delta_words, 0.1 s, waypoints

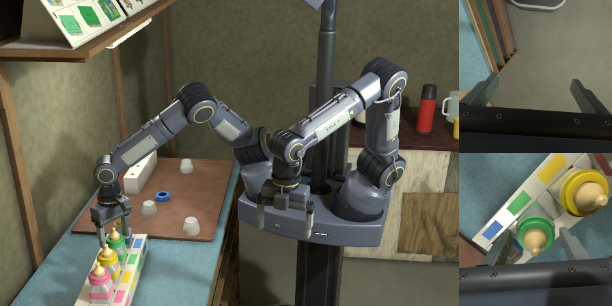R -351 856 1286, -1 100 -1, -65 -1 -76, 72. L 127 709 1102, 0 100 0, 93 0 -37, 110. Base. Camera 988, -1 41 91, 100 1 0

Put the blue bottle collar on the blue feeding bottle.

R up 17 ccw 2 L right 0 tipaway 0 B500500500
